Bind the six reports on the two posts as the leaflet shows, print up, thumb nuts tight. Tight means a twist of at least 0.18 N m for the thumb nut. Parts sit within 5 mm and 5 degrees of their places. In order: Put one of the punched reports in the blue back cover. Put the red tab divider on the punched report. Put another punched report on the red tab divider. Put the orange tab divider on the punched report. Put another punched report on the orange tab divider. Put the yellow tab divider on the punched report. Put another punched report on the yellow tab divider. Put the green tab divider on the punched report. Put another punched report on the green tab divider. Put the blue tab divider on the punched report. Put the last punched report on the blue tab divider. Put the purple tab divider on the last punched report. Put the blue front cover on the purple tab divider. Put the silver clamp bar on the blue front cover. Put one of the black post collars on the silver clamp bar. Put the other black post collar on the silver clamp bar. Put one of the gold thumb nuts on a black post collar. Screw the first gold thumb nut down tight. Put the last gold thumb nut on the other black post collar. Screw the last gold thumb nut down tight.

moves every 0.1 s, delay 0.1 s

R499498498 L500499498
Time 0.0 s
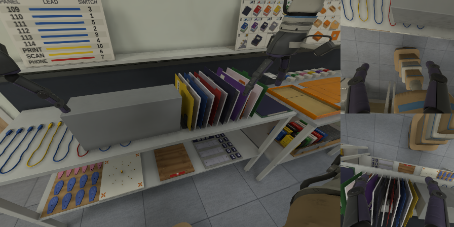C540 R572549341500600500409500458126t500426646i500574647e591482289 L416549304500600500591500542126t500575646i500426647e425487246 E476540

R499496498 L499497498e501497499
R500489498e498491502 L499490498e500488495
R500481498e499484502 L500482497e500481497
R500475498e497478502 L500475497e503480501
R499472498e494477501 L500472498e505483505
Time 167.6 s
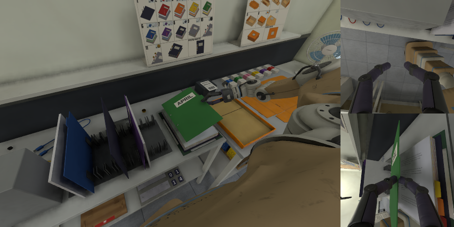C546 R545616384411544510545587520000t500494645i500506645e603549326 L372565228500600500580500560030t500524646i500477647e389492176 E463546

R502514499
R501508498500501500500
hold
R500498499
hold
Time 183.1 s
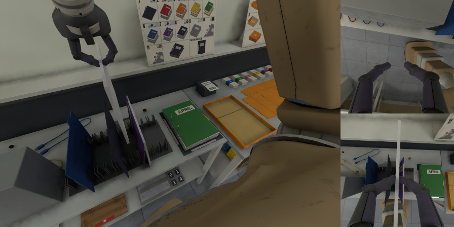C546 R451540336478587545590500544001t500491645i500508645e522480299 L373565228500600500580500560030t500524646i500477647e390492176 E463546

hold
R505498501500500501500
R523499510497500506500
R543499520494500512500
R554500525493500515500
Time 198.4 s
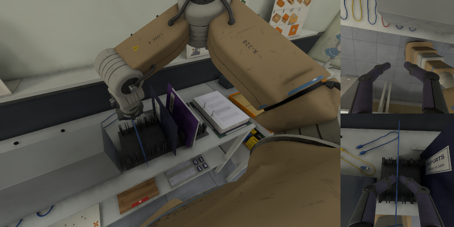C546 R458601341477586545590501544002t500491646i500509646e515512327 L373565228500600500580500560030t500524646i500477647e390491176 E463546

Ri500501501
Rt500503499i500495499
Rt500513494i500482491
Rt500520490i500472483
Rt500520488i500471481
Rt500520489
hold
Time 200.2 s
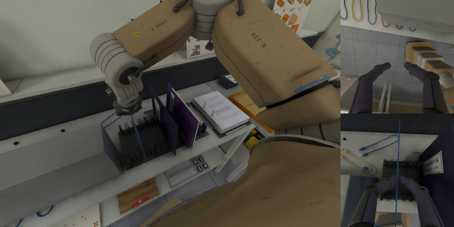C546 R458590341477586545590501544000t500494644i500506645e519505326 L373565228500600500580500560030t500524646i500477647e390491176 E463546

R501449500e512466483
R502456499e510471483
R502466499e507482488
R501469500e506487490
R501470500e505485487
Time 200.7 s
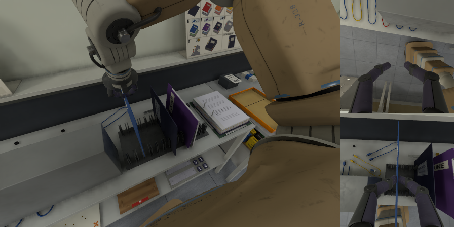C546 R458569341477586545590501544000t500494644i500506645e525492319 L373565228500600500580500560030t500524646i500477647e390491177 E463546

R502471500e504483483
R502470500
R502470499
R502470500
R502470500500500499500
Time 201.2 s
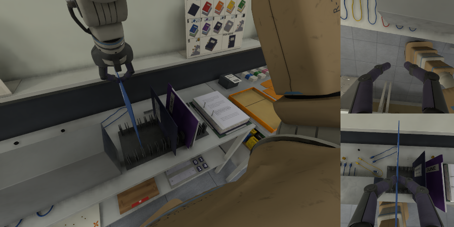C546 R458553341477586545590501544000t500494644i500506645e528484312 L373565228500600500580500560030t500524646i500477647e390491176 E463546

R502470500
R502471500e500489481
R502472500e500488479
R502482499
R502493499
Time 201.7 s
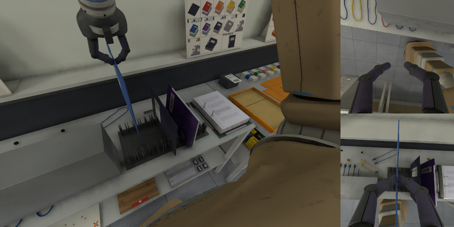C546 R458540341478587544590500544000t500494644i500506645e529479303 L373565228500600500580500560030t500524646i500477647e390491177 E463546

hold
hold
hold
hold
hold
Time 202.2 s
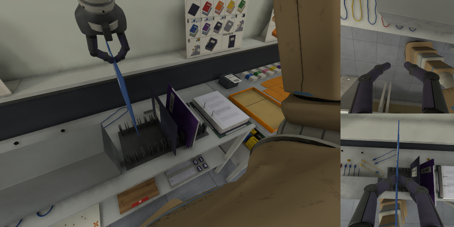C546 R458539341478587545590500544000t500494644i500506645e529479303 L373565228500600500580500560030t500524646i500477647e390491176 E463546

hold
R503499500
hold
hold
hold
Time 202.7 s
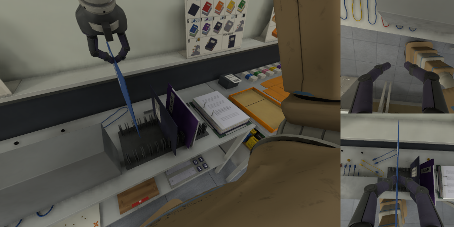C546 R458540341478587545590500544000t500494644i500506645e529479303 L373565228500600500580500560030t500524646i500477647e390491176 E463546

B500498500
B498489500
B495476500
B494464500
B492454500
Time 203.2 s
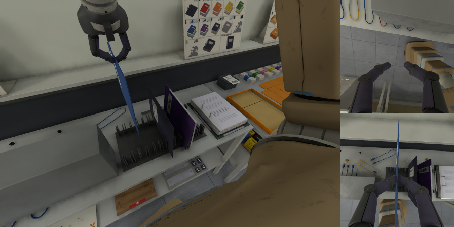C546 R460539342478587545590500544000t500494644i500506645e532479305 L374565229500600500580500560030t500524646i500477647e392491178 E463546

B490447500
B490443499
B490440499
B490444500
B490447500
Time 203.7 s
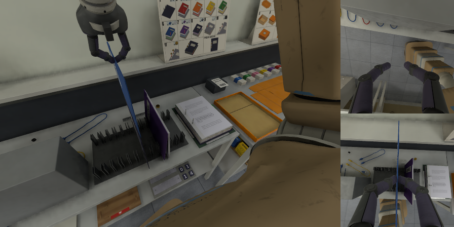C546 R458540341478587545590500544000t500494644i500506645e529479303 L373565228500600500580500560030t500524646i500477647e390491176 E463546

B492456500
B494465500
B496477500
hold
hold
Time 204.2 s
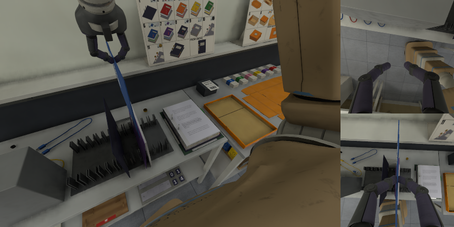C546 R458540341477587544590501544000t500494644i500506645e527479302 L372565228500600500580501560030t500524646i500477647e388491176 E463546

hold
hold
hold
hold
hold
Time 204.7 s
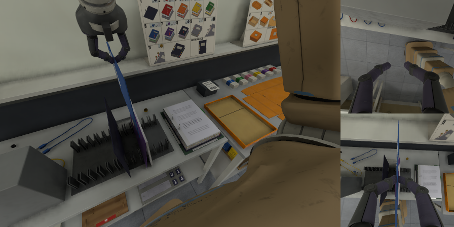C546 R459540341478587545590500544000t500494644i500506645e529479303 L373565228500600500580500560030t500524646i500477647e390491176 E463546

hold
R523499509497500506500
R545501519494501512500
R555506524493501515500
R551512522493500515500
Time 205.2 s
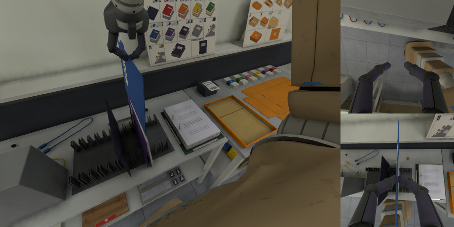C546 R473541348465585539589516543000t500494644i500506645e552481316 L373565228500600500580500560030t500524646i500477647e390491177 E463546

R545519519493500513500
R540525517493500513500
R538528517494500513500e559551522
R539529518494500513500
R540529518493500512500
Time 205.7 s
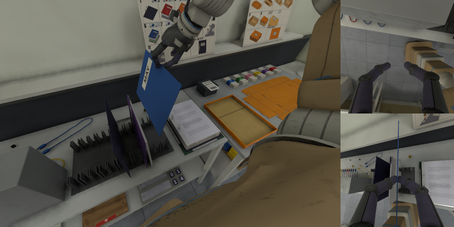C546 R494555358444578529581543540000t500494644i500506645e586506329 L372565228500600500580500560030t500524646i500477647e389492176 E463546

R541529517493500513500
R538528517494501513500
R538529517494501513500
R539530517494500513500 L500499499
R539530517494500513500
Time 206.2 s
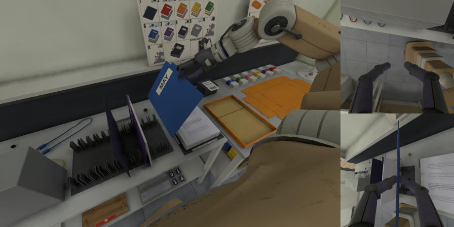C546 R514571367427565520567566533000t500494644i500506645e609538322 L372565228500600500580500560030t500524646i500477647e389492176 E463546

R538529517494500513500
R537529517494500513500
R534528515494501512500
R527525512495501510500e504501494
R517523507t500520488i500472483e502495499
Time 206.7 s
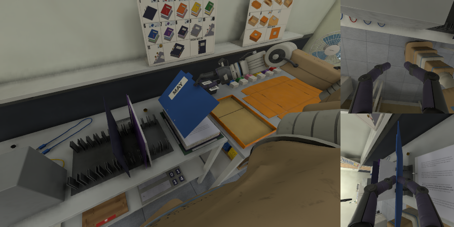C546 R532587377413548514550583524000t500494645i500506645e614548313 L372565228500600500580500560030t500524646i500477647e389491176 E463546

R507519501e500496500
R501509499
R500501498
R500498498500500501500
hold
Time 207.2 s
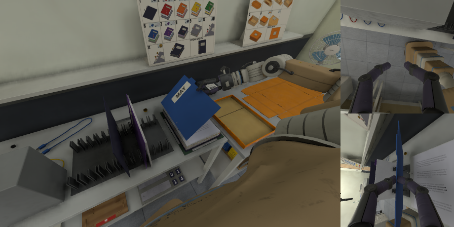C546 R534593377413547513549584524000t500494645i500506645e615547313 L372565228500600500580500560030t500524646i500477647e389491177 E463546

hold
hold
hold
R499497498
R498497498
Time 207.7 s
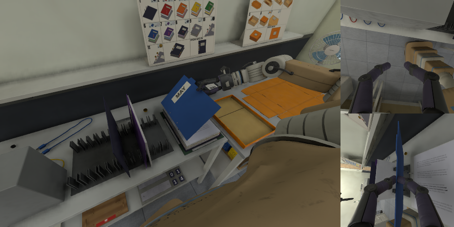C546 R534592377413547513549584524000t500494645i500506645e615547313 L372565228500600500580500560030t500524646i500477647e389491177 E463546

hold
hold
R500498499
hold
R502500499
R505504499
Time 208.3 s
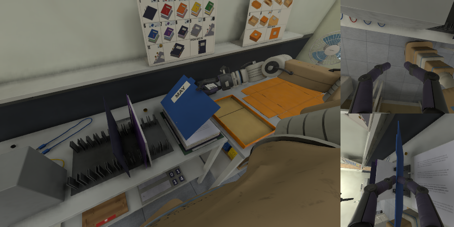C546 R534593377413547513549584524000t500494645i500506645e614547314 L372565228500600500580500560030t500524646i500477647e389491177 E463546

R506507499500501500500
R506507500
R505506500501501500500e500497499
R504504500e500495500
R505506500500500501500e499495503
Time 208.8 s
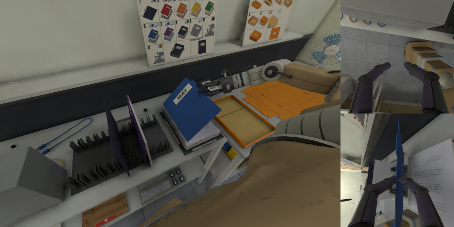C546 R537597378413547515549584524000t500494645i500506645e615547313 L372565228500600500580500560030t500524646i500477647e389491176 E463546

R508510502499500501500e497496505
R512514505499500501500e495495508
R515519507498500502500e492496513
R515523507498500502500e488498516
R515524506498500502500e484500519
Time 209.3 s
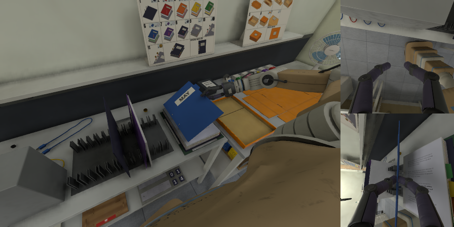C546 R543607382412545513547586521000t500494644i500506645e611545318 L372565228500600500580500560030t500524646i500477647e389491176 E463546

R513522505498500502500e481503521
R510518503499500501500e481510518
R507515501499500501500e485517512
R505514501e487522508
R504515500e489523505
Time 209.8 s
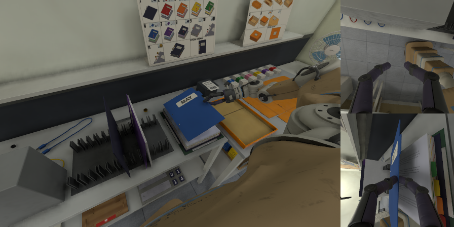C546 R548618384411544510545587518000t500494644i500507645e602551327 L372565228500600500580500560030t500524646i500477647e389491176 E463546

R502513500e491522502
R501510499e494517500
Re497508500
hold
hold
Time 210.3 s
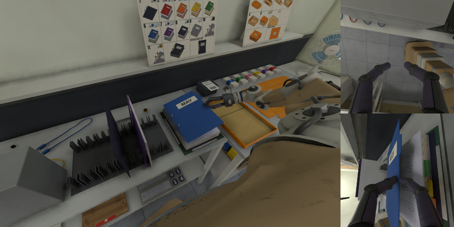C546 R548623384411544511545587519000t500495644i500507645e600558327 L372565228500600500580500560030t500524646i500477647e389491176 E463546

R500508499502500496500
R500518499504500493500
R500519499504500493500
R502516500503500494500
R503515500502500496500
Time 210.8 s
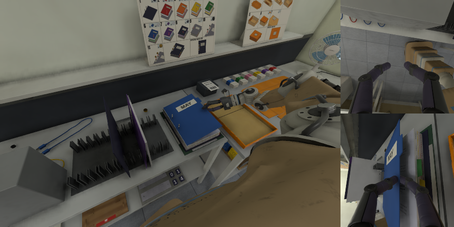C546 R548631384415551513552582523000t500495644i500507646e598558329 L372565228500600500580500560030t500524646i500477647e389491176 E463546

R503514500502500496500
R502508500t500518490i500470481
hold
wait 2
R502498500t500509496i500483492
Rt500501500i500499500
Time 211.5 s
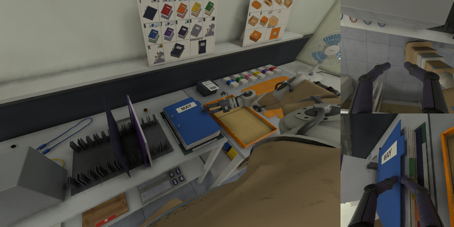C546 R549635384416553513555580524000t500495644i500508646e597560329 L372565228500600500580500560030t500524646i500477647e389491176 E463546

R503498500500499499500t500498500i500502500
R503498501501499498500t500496499i500504499
R503497502502500496500t500491500i500508499
R504496501503500494500t500490501i500509499
R505496502504500492500t500493502i500508500e505476503
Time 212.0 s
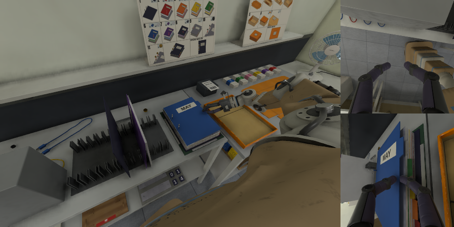C546 R550635385419557514558577526011t500487644i500515646e597556330 L372565228500600500580500560030t500524646i500477647e389491176 E463546

R505497500504500492500e507478500
Rt500499501i500500501e505487499
Ri500498500
R500499499500499499500
hold
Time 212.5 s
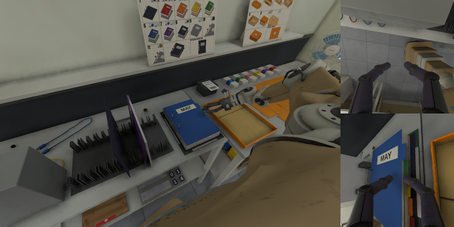C546 R552635386424562517564571529021t500482646i500519647e599550330 L372565228500600500580500560030t500524646i500477647e389491176 E463546

R500498499
hold
R500495499
R501481500500501500500
R500467500
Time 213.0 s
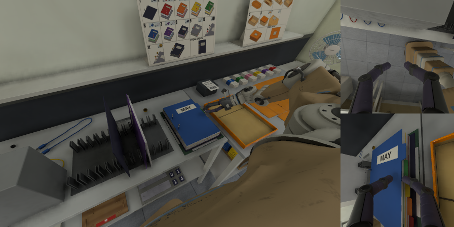C546 R553634386424563516565570529020t500482646i500518646e600547329 L372565228500600500580500560030t500524646i500477647e389491176 E463546

R488463497501501498500
R473466492501500495500t500501500
R459469489503499492500t500501500i500499500
R448470489504499490500
R445472489504499490500i500499500
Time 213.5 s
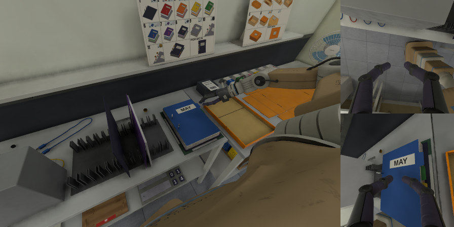C546 R539617384429568520570564531019t500483646i500518646e608543322 L372565228500600500580500560030t500524646i500477647e389491177 E463546

R442471489505499490500e482488519 Le500499501
R444473488505499490500i500499500
R441472487505499490500t500501500
R442470489506500490500t500504499i500495499
R443472489505500490500t500501500i500500501
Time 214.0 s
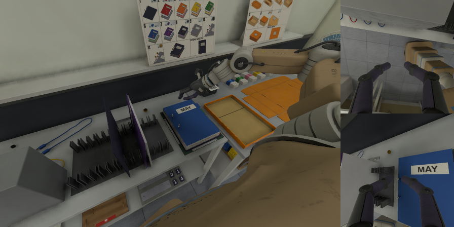C546 R509603378443578526580546538016t500484646i500517646e593534334 L372565228500600500580500560030t500524646i500477647e389491176 E463546

R444473489505500490500i500500501e438467525
R442472489505500490500e429464519
R442473488505500490500i500499500e424466510
R441474487506500490500
R441480488507500488500
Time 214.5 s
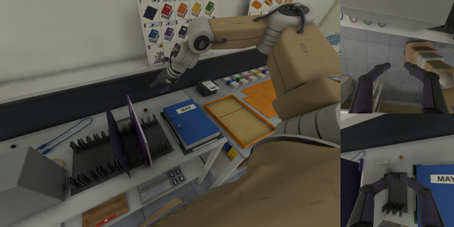C546 R478589373458584534587527541015t500484646i500516647e556516342 L373565228500600500580500560030t500524646i500477647e390491176 E463546

R442488488507499487500
R444497488507499487500
R449503489507500487500
R470503492505500492500
hold
